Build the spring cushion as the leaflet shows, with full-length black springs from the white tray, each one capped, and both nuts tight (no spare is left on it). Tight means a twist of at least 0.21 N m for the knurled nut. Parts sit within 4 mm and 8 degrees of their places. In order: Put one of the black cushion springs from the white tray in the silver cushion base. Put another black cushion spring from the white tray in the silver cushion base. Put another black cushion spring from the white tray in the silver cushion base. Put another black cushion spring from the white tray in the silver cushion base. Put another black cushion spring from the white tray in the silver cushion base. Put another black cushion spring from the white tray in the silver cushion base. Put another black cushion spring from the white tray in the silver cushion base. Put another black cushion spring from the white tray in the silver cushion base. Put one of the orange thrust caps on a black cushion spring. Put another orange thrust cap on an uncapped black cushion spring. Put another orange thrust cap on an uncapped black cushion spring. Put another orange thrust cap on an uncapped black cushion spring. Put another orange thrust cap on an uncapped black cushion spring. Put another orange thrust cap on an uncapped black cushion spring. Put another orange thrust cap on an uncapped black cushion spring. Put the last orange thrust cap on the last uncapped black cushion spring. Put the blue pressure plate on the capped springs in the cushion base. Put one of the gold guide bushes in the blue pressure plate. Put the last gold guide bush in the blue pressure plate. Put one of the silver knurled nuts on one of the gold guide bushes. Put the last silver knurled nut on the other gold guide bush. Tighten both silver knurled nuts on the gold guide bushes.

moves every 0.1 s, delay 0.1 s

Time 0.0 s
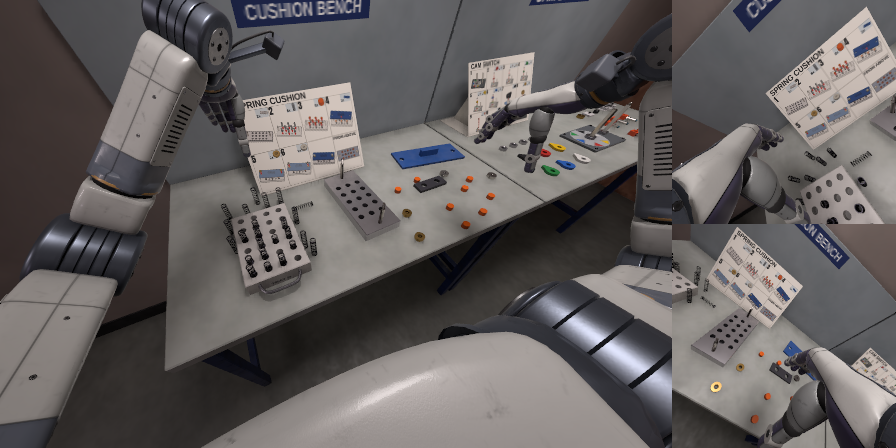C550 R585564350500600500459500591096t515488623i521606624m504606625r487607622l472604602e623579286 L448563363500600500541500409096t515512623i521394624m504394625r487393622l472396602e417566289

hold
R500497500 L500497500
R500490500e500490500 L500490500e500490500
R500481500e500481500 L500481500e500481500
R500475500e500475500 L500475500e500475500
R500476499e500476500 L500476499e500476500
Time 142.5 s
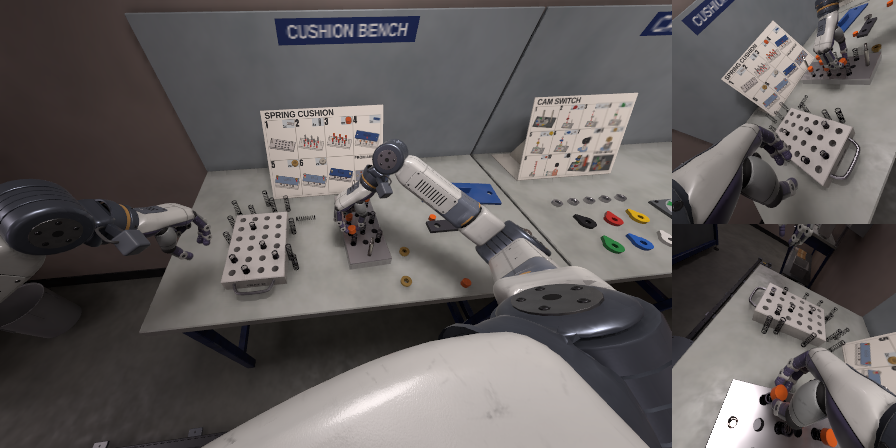C550 R510624349513598483402515510015t515531624i524562625m506561625r490543556l478542551e590599313 L424599316500600500463500407025t515473624i524433625m506433626r490460566l479461559e366575231

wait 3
R500501500
R501502500
R502503499
R502503498
R502503497500499500500
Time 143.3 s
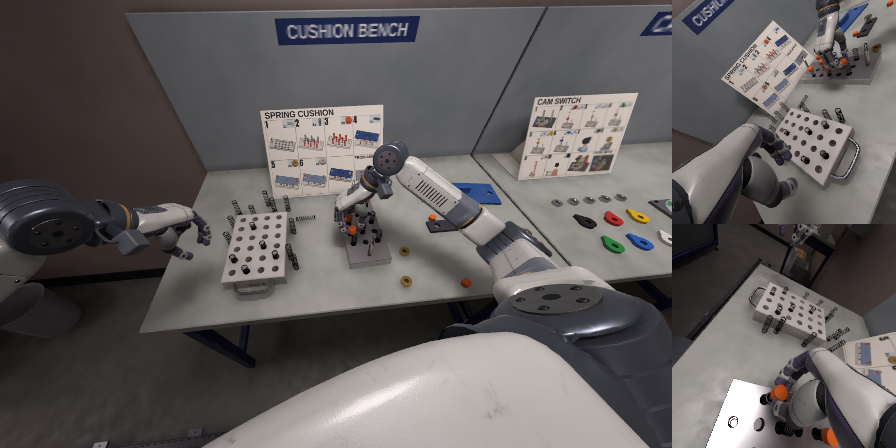C550 R511624349513598483402515510015t515531624i524562625m506561625r490543556l478542551e591600313 L424599316500600500463500407025t515473624i524433625m506433626r490460566l479461559e366575231

R503503497
R504503496
R504503496
R503503496501500501500
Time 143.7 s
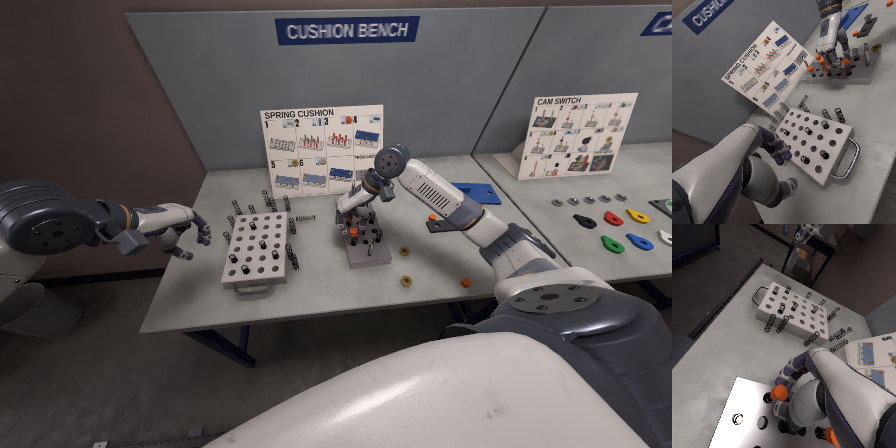C550 R512625348513598483401515509015t515531624i524562625m506561625r490543556l478542551e593600311 L424599316500600500463500407025t515473624i524433625m506433626r490460566l479461559e366575231

R501503498504500503500
R501503499507500506500
R501504499510500508500
R502504498510499508500
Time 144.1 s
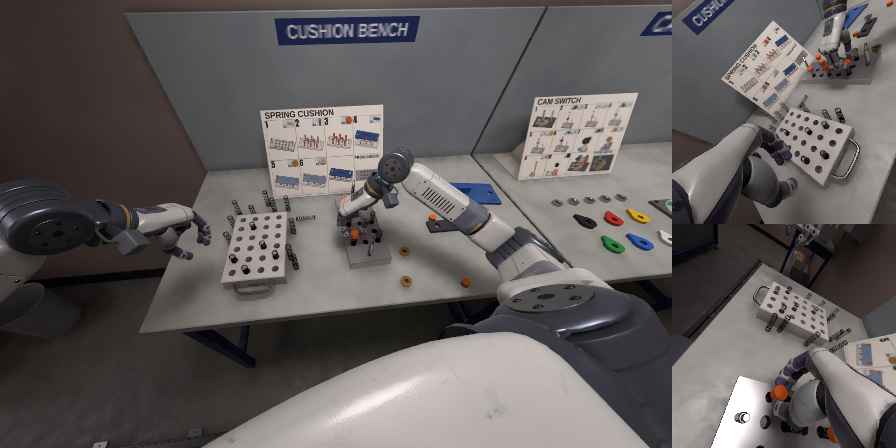C550 R512627347508599489401510509015t515531624i524562625m506561625r490543556l478542551e597600307 L424599316500600500463500407025t515473624i524433625m506433626r490460566l479461559e366575231

R501505498509499507500
R501504499506499505500
R500503499503500503500
R500501500
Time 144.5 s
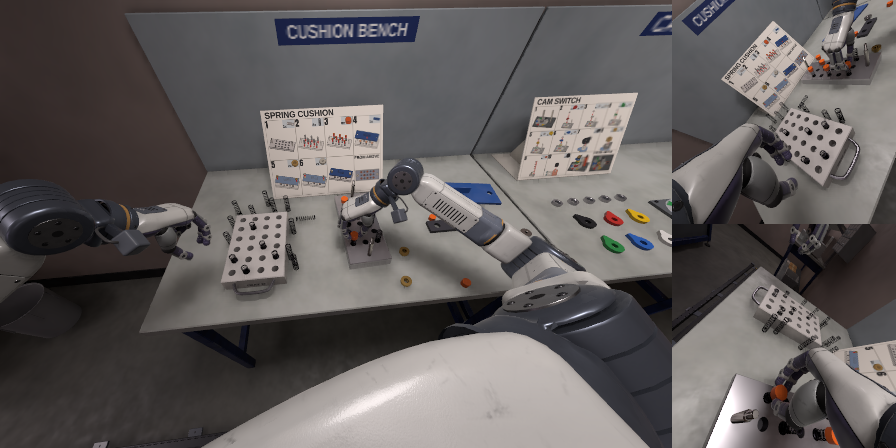C550 R512628347500600500400500509015t515531624i524562625m506561625r490543556l478542551e601600303 L424599316500600500463500407025t515473624i524433625m506433626r490460566l479461559e366575231

hold
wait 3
R500501500
hold
hold
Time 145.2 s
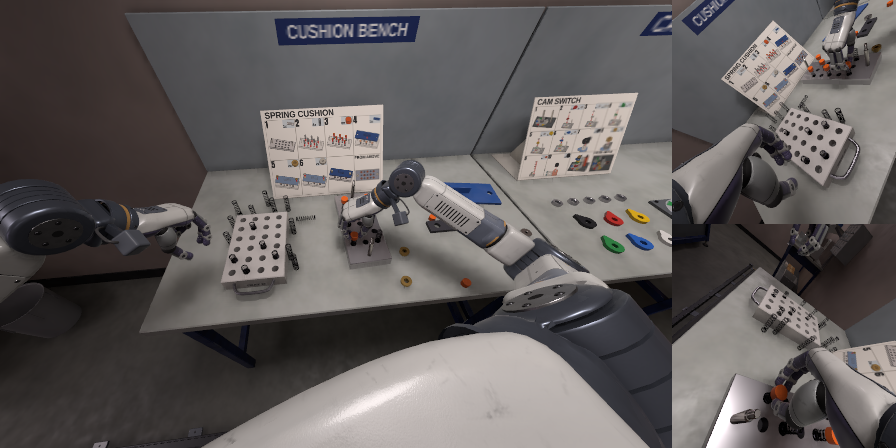C550 R512628347500600500400500509015t515531624i524562625m506561625r490543556l478542551e601600302 L424599316500600500463500407025t515473624i524433625m506433626r490460566l479461559e366575231

Rt500506499i499497499m500496499
R500500500t500501500i500499500m500499500
Rt500499500i500502500m500502500
Rt500497500i500504500m500504500
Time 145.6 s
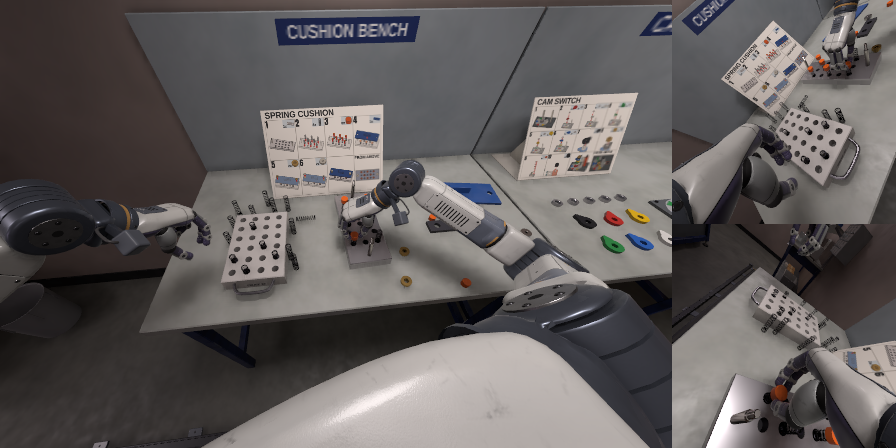C550 R512628347500600500400500509017t515530625i524563625m506562625r490543556l478542551e601600302 L424599316500600500463500407025t515473624i524433625m506433626r490460566l479461559e366575231

R500500500t500494500i500507500m500507500r500500501l500500501
Rm500507500r500498504l501498503
Rt500497500i500503500m500504500r500499503l501498505
Rr500498506l500499504
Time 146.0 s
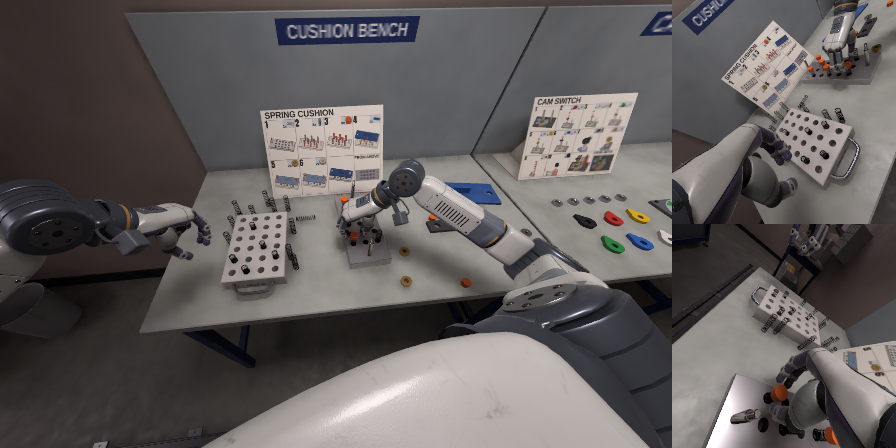C550 R512628347500600500400500509030t515524625i524569625m507569625r490541559l479540554e601600302 L424599316500600500463500407025t515473624i524433625m506433626r490460566l479461559e366575231

Rl500500502
R500499500r500500504l500500502
Rr500500502
Rr500500502l500500502
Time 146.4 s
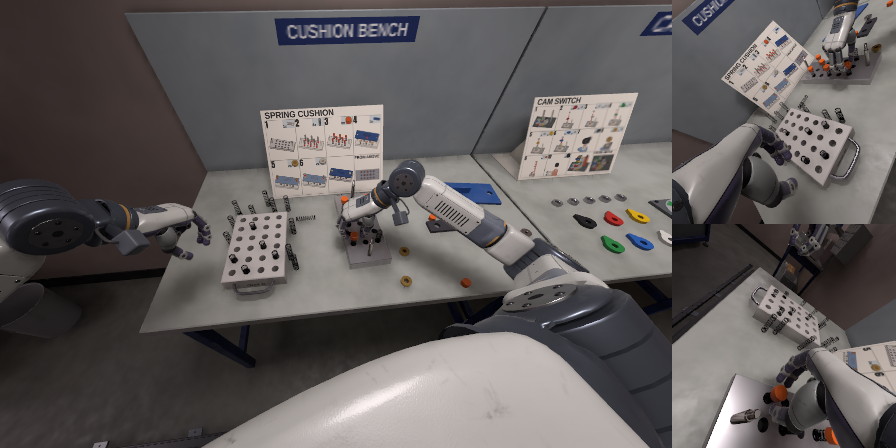C550 R512628347500600500400500509030t515524624i524569625m507569625r490540564l478540557e601600302 L424599316500600500463500407025t515473624i524433625m506433626r490460566l479461559e366575231

Rr500500502
Rl500500501
Rr500500501l501500501
R501491500
R502474499l501499501
R511461496
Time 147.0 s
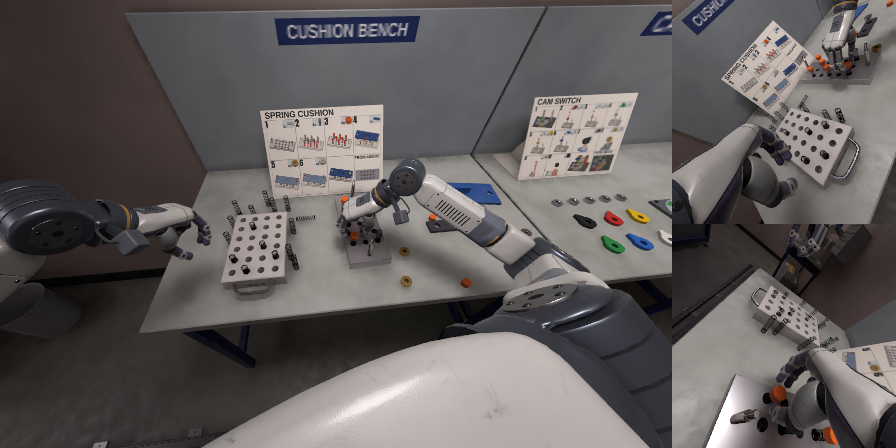C550 R513625347500600500400500509030t515524624i524569625m507569625r490540566l479539559e601599303 L424599316500600500463500407025t515473624i524433625m506433626r490460566l479461559e366575231

R526460491501501500500
R538472486500502500500
R543487483500502500500
R542497483499502500500e533482463
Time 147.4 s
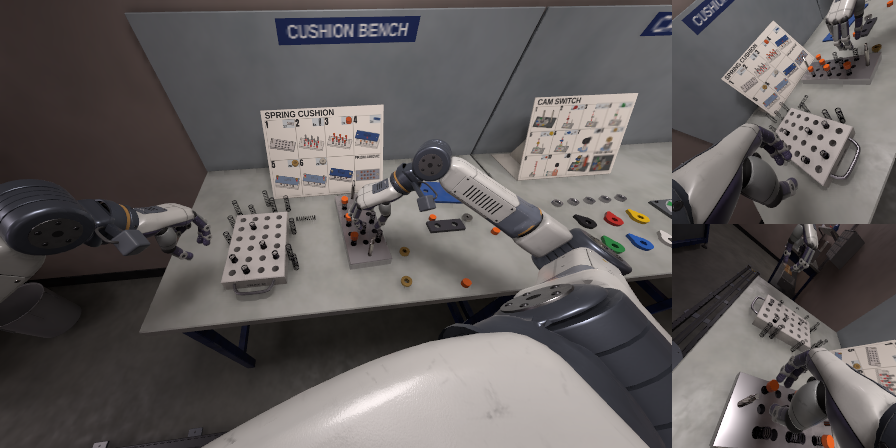C550 R524613342499600500401499511030t515524624i524569625m507569625r490540566l479539560e613588298 L424599316500600500463500407025t515473624i524433625m506433626r490460566l479461559e366575231

R544503483500502500500e521506455
R547507482499503500500e511525448
R552510481500503500500e506530443
R556512479500503499500
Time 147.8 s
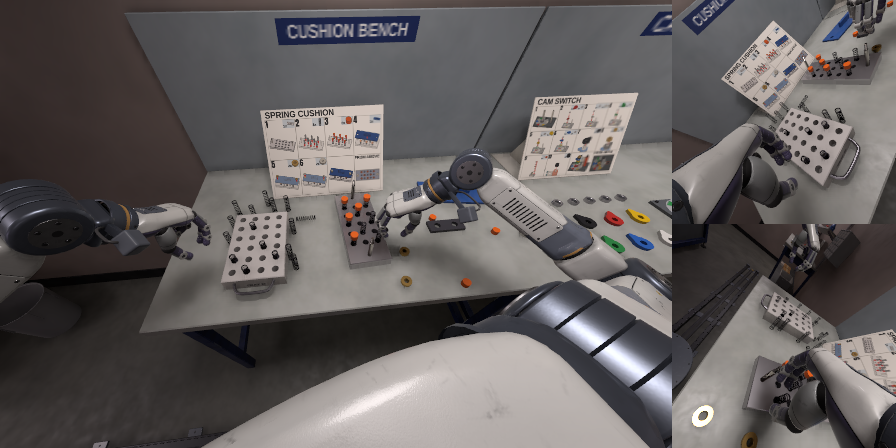C550 R542615336499600500401499514030t515524624i524569625m507569625r490540566l479539560e620593279 L424599316500600500463500407025t515473624i524433625m506433626r490460566l479461559e366575231

R557514478500503499500
R556515478499503499500e497517444
R556517479499503499500e497509447
R556518479499503499500e496505450
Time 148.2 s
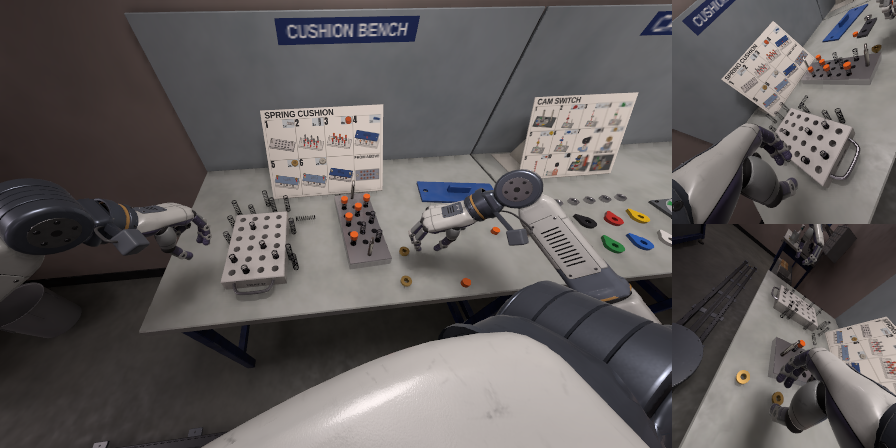C550 R563620327499600501402499518030t515524624i524569625m507569625r490540566l479539560e619600257 L424599316500600500463501407025t515473624i524433625m506433626r490460566l479461559e366575231

R555521479499503499500
R554523480499503499500
R547527482
R538531485500502500500
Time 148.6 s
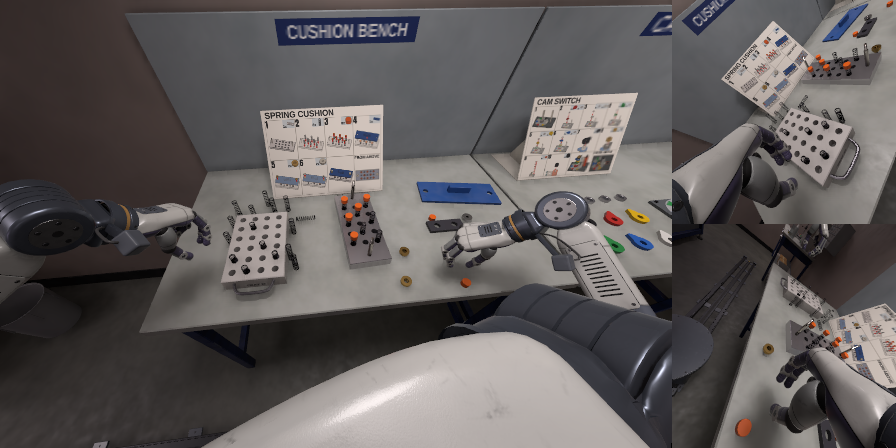C550 R583628320500600500402500522030t515524624i524569625m507569625r490540566l479539560e616602241 L424599316500600500463500407025t515473624i524433625m506433626r490460566l479461559e366575231

R524530490
R512525495
R503516499
R500508501
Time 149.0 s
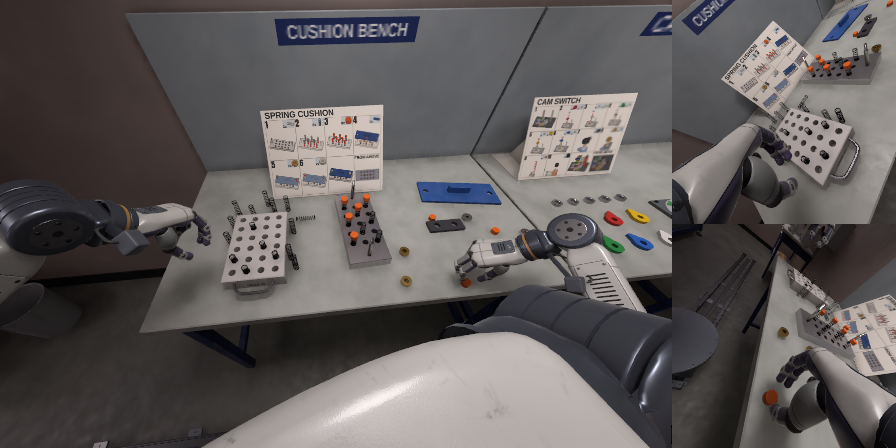C550 R589638317499600501403499523030t515524624i524569625m507569625r490540566l479539560e613604236 L424599316500600500463500407025t515473624i524433625m506433626r490460566l479461559e366575231

hold
R500501500
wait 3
R501504499
R501509499
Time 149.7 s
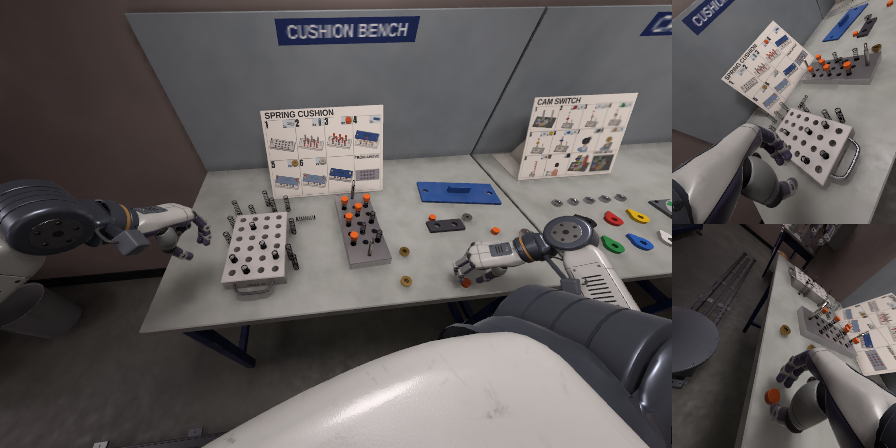C550 R589638317500600501403499523030t515524624i524569625m507569625r490540566l479539560e613604236 L424599316500600500463500407025t515473624i524433625m506433626r490460566l479461559e366575231

R501512499
R500511499t500505500i500495500m500495500
R500509500
R500507500t500505500i500495500m500495500
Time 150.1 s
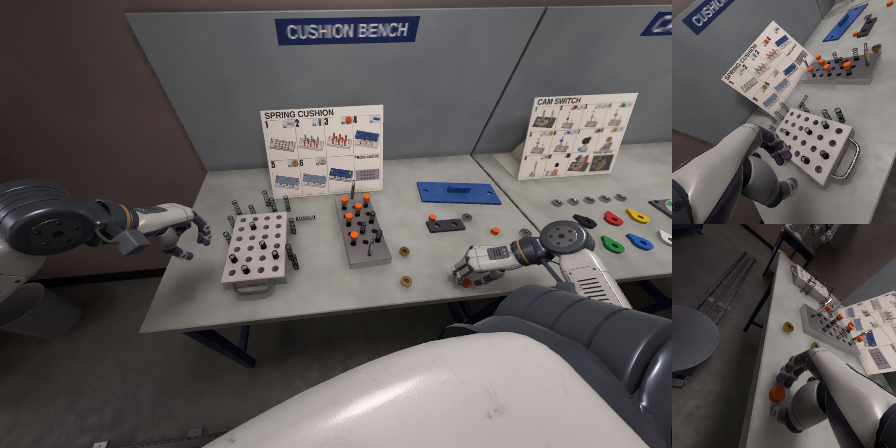C550 R589643317500600500403499523025t515527625i524567625m507567625r490540566l479539560e612605235 L424599316500600500463500407025t515473624i524433625m506433626r490460566l479461559e366575231

Rt500505500i500495500m500495500
Rt500504500i500495500m500495500
Rt500499500i500495500m500499500
Rt501506498i499498499m500498498
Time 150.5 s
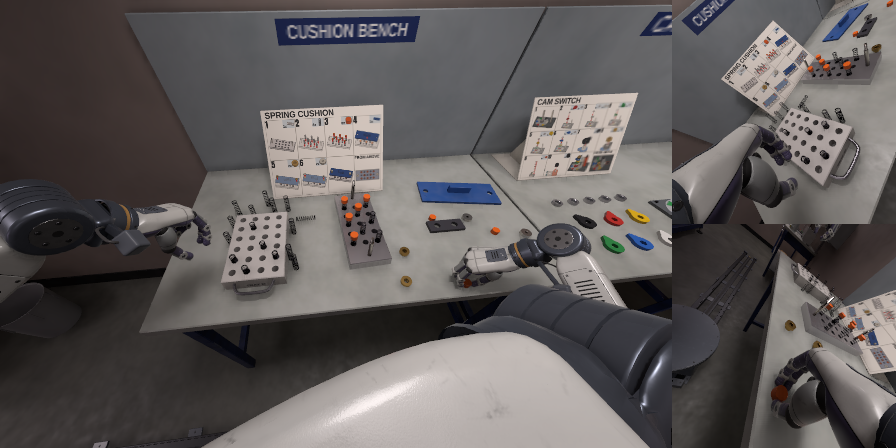C550 R589644317500600501403499523017t515530625i524562626m507562626r490540566l479539560e612605235 L424599316500600500463500407025t515473624i524433625m506433626r490460566l479461559e366575231

Rt501512496i499497498m499496497r500500497l500500498
Rt502517495i499496498m499494497
Ri499494498r500500497l501500497
R497491502499500499500t501513496i499493498r500500497l501501497
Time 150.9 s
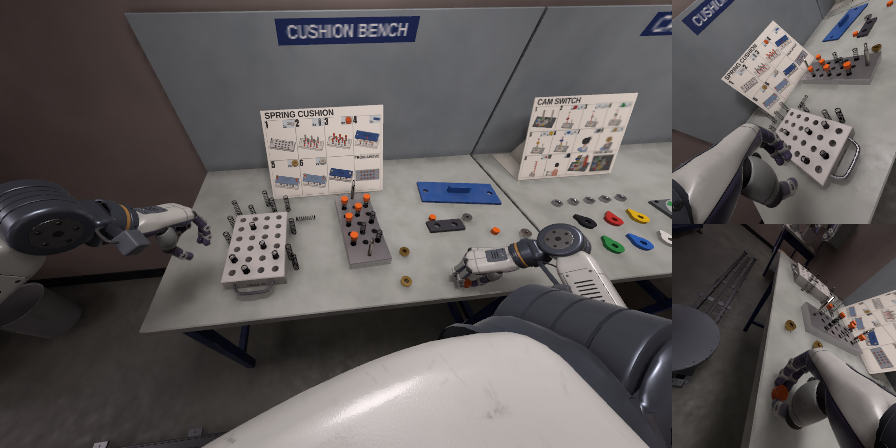C550 R589644317500600501403499523015t515532624i524562625m506562625r490540564l479539558e612605235 L424599316500600500463500407025t515473624i524433625m506433626r490460566l479461559e366575231

R492475505r500500497
R482463511499497499500r500500497l500500498
R469460518498495499500r500500497l500500498
R458466525497493498500
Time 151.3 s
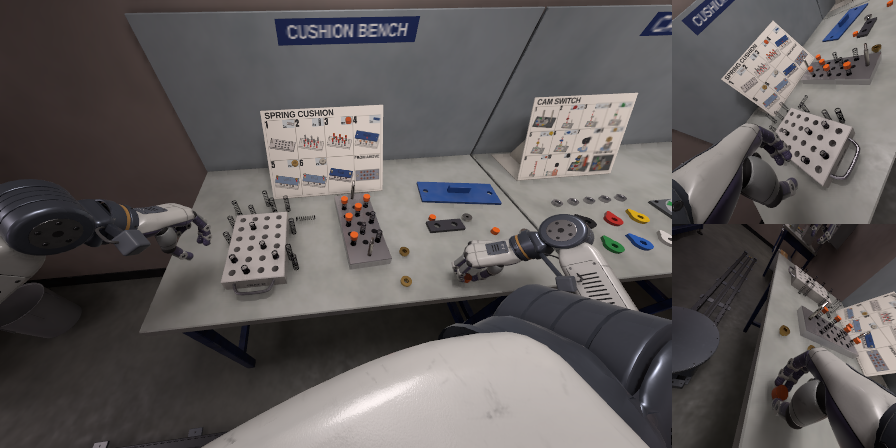C550 R585635320501600499402501521015t515532624i524562625m506562625r490540560l479539555e615603242 L424599316500600500463500407025t515473624i524433625m506433626r490460566l479461559e366575232

R451473530496493498500r500501497l500501498
R448480532496492498500
R446484532496492498500e511472569
R448488530497492498500r499501499l500501499
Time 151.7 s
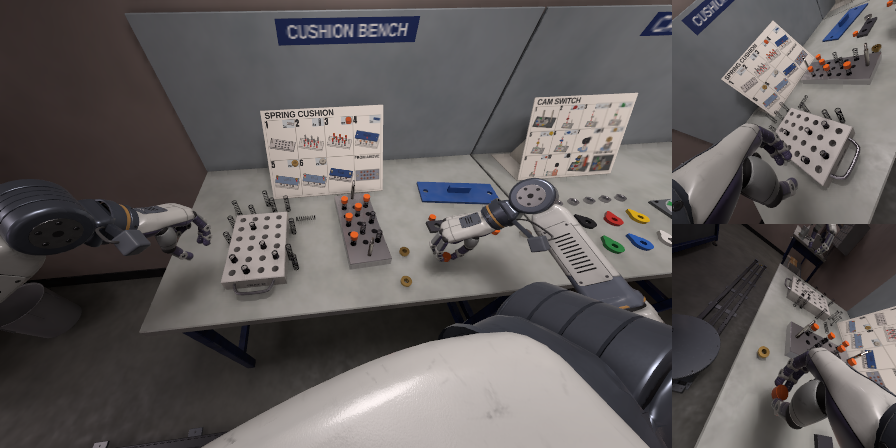C550 R567625330504600494401505511015t515532624i524562625m506562625r490541557l479540552e621596266 L424599316500600500463500407025t515473624i524433625m506433626r490460566l479461559e366575231

R452492527497493498500
R456495525498493498500
R462497523498494498500r500502499l500501499
R467498521498495499500e484491543
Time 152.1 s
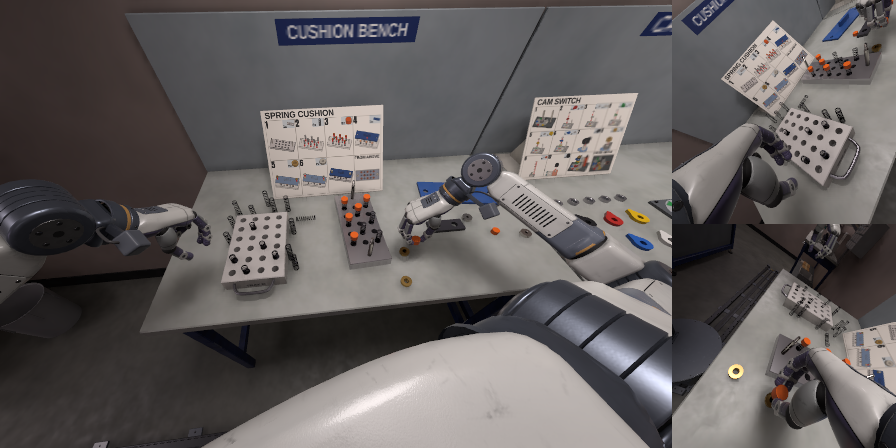C550 R550622340509599491400509501015t515532624i524562625m506562625r490542557l478541552e621581289 L424600316500600500463500407025t515473624i524433625m506433626r490460566l479461559e366575231

R470499519498496499500e475514535
R466499520498495499500e465529535
R459500525498494498500
R453502528498493498500
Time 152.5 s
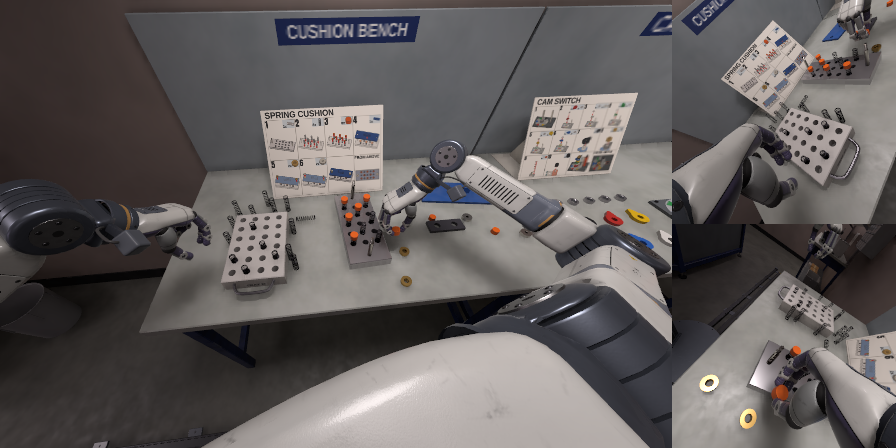C550 R537621348512599488401511494015t515532624i524562625m506562625r490543556l478542551e608589304 L424599316500600500463500407025t515473624i524433625m506433626r490460566l479461559e366575232

R452503527498493497500
R458504523499494497500
R470505516499495498500
R482505510500497499500
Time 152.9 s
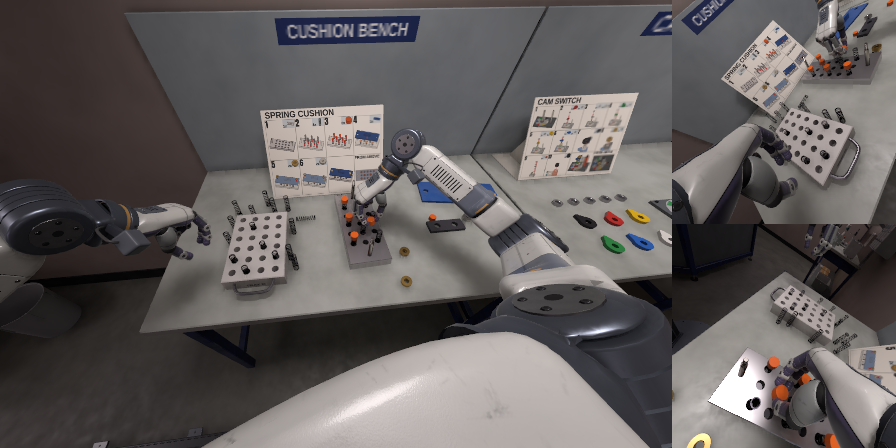C550 R521622357517598487402515485015t515532624i524562625m506562625r490543556l478542551e590595317 L424599316500600500463500407025t515473624i524433625m506433626r490460566l479461559e366575231

R492503505
hold
hold
hold
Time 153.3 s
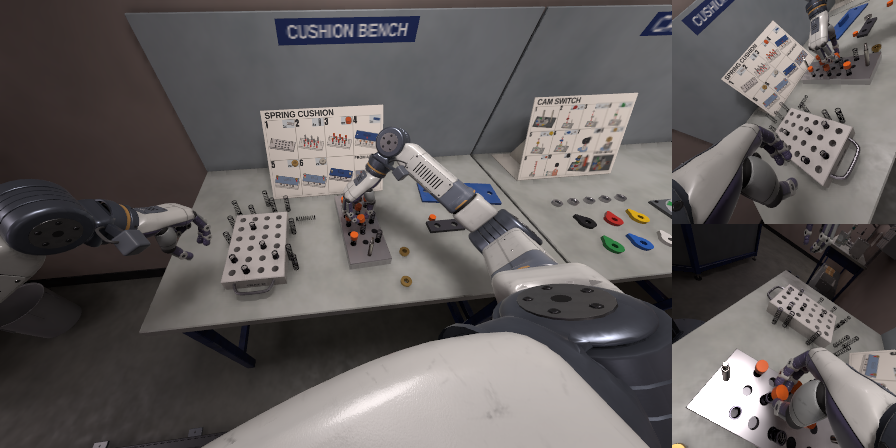C550 R518623359518598487403515484015t515532624i524562625m506562625r490543556l478542551e587596318 L424599316500600500463500407025t515473624i524433625m506433626r490460566l479461559e366575231

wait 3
R501501500
R501502500i498492497
R502503499
R503503498
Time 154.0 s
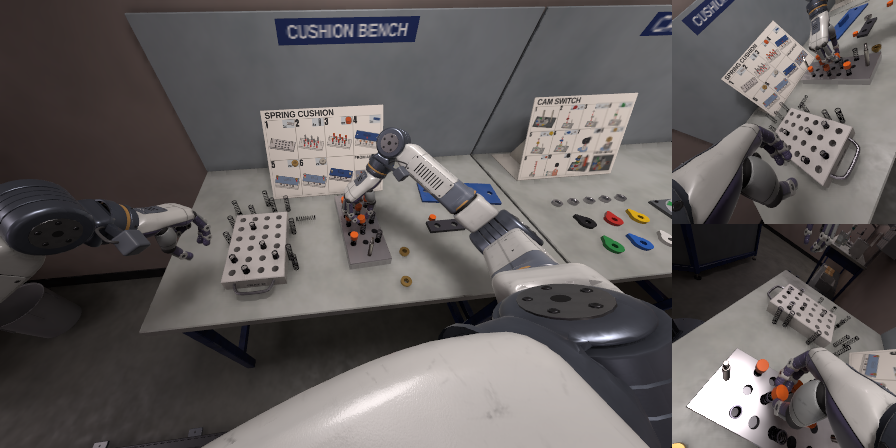C550 R518624359518598487403515484015t514532624i523562625m506562625r490543556l478542551e587596318 L424599316500600500463500407025t515473624i524433625m506433626r490460566l479461559e366575231

R504503497
R504503497
R504503497
R504503497
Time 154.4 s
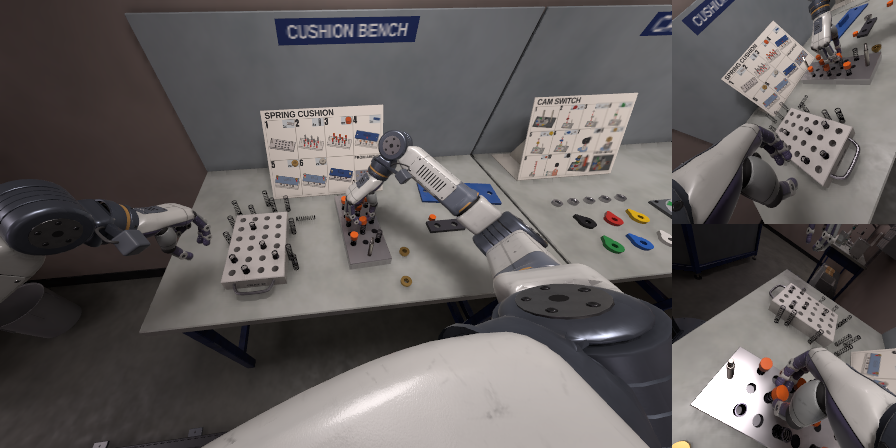C550 R520625358517598487403515484015t514532624i523562625m506562625r490543556l478542551e589596317 L424599316500600500463500407025t515473624i524433625m506433626r490460566l479461559e366575231

R504503498500500501500
R503504498503500504500
R502504499505499507500
R501504499508499510500
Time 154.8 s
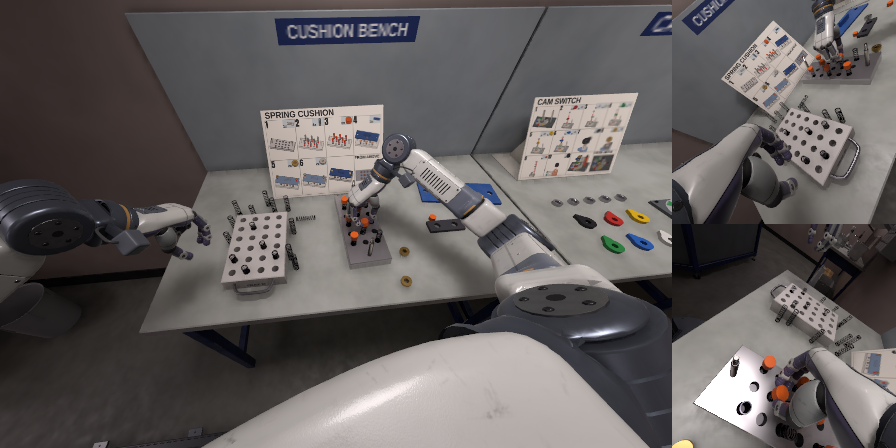C550 R521627358513599490402512484015t514532624i523562625m506562625r490543556l478542551e592597314 L424599316500600500463500407025t515473624i524433625m506433626r490460566l479461559e366575231

R501504499508499511500
R502505499507500510500
R502505499504500507500
R501503499502500503500
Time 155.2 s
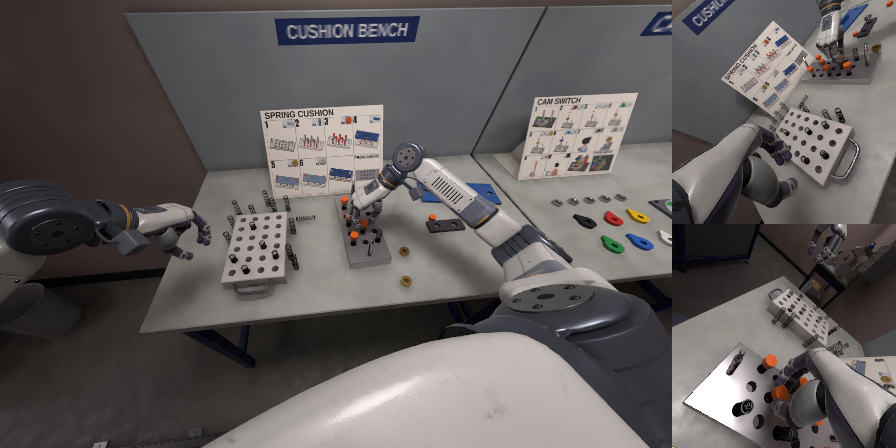C550 R521628358501600499401501484015t514532624i523562625m506562625r490543556l478542551e597598308 L424599316500600500463500407025t515473624i524433625m506433626r490460566l479461559e366575231

hold
hold
hold
hold
hold
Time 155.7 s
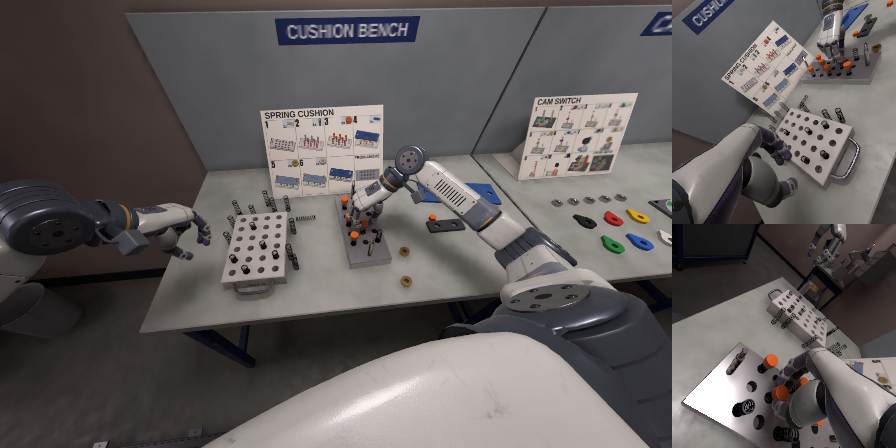C550 R521628358501600500401500484015t514532624i523562625m506562625r490543556l478542551e598598308 L424599316500600500463500407025t515473624i524433625m506433626r490460566l479461559e366575231

R500501500
hold
hold
Rt501508498i499495499m500496499
R500500500t500502500i500499500m500499500
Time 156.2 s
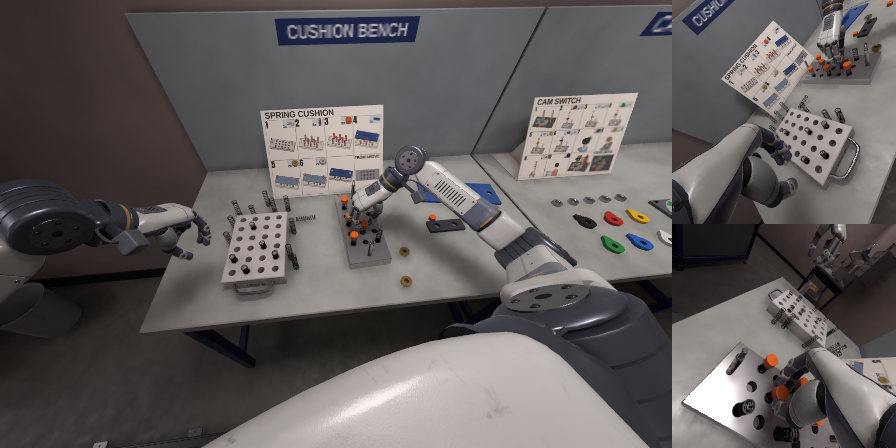C550 R521628358501600500401500484015t514532624i523561625m506562625r490543556l478542551e598598308 L424599316500600500463500407025t515473624i524433625m506433626r490460566l479461559e366575231

Rt500499500i500502500m500502500
Rt500497500i500504500m500504500
Rt500496500i500505500m500505500
hold
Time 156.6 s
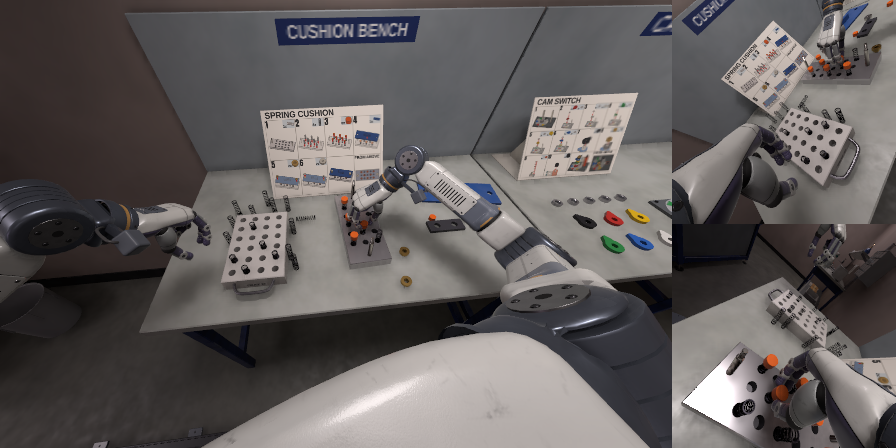C550 R521628357501600500401501484021t514529624i523565625m506565625r490543556l478542551e598598308 L424599316500600500463500407025t515473624i524433625m506433626r490460566l479461559e366575231

Rt501497500r500499502l500499501
R500498500t501498500i500502500m500501500r500498506l501498505
R502487501t501498500m500501500r500498504l500498503
R506473503r500497504l501498505
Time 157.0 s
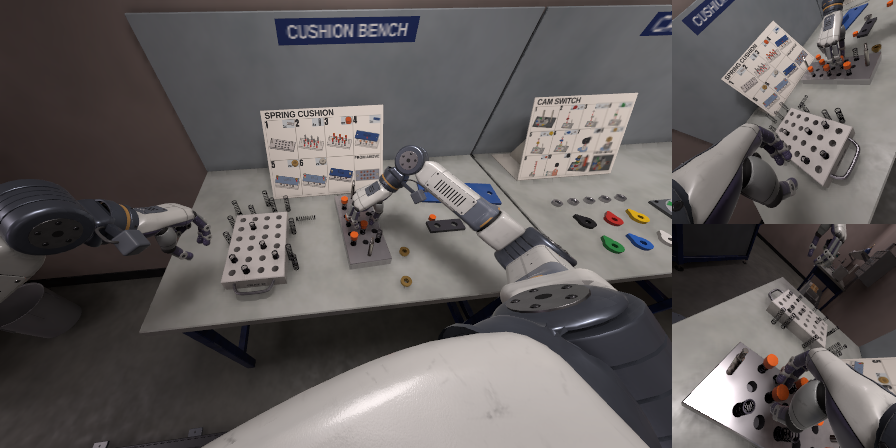C550 R521628357501600500401501484027t514526624i523568625m506568625r490541560l478540554e598598308 L424599316500600500463500407025t515473624i524433625m506433626r490460566l479461559e366575231

R522476508500503501500r500498504l501499504
R539492513500505500500m501501500
R552509517500507500500
R555514519500507500500r500501502l500500502
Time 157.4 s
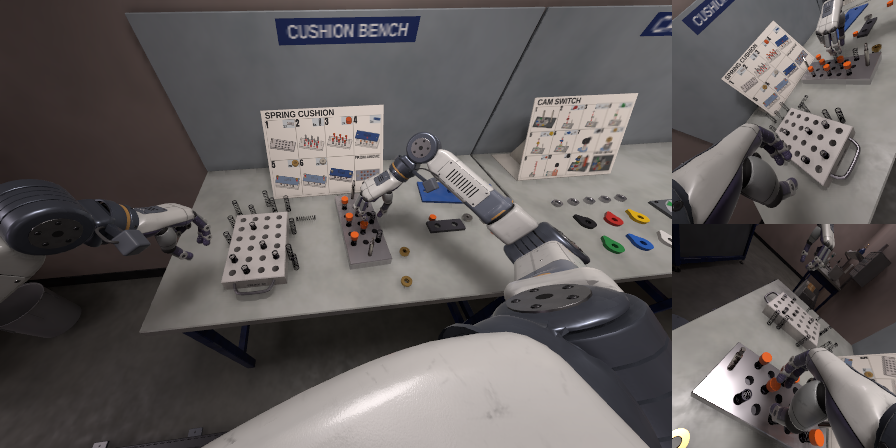C550 R530622361500600500401500488029t515525624i523569625m506569625r490539564l479539558e605593306 L424599316500600500463500407025t515473624i524433625m506433626r490460566l479461559e366575231

R556515519500507500500
R555515519500507500500
R555515518500506500500
R555516518500507500500
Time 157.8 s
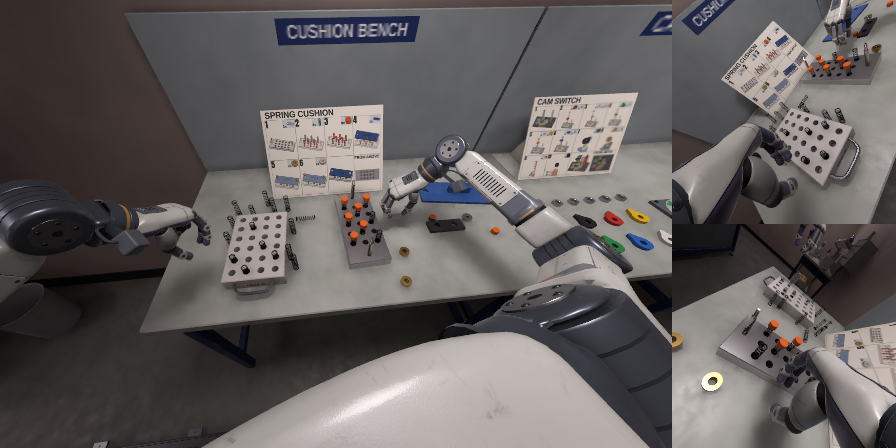C550 R551627368500600500400499497029t515525624i523569625m507570625r490540566l479539560e611589300 L424599316500600500463500407025t515473624i524433625m506433626r490460566l479461559e366575231

R555516519500507499500
R554516519500507499500
R549515517501506499500
R543513514501505499500
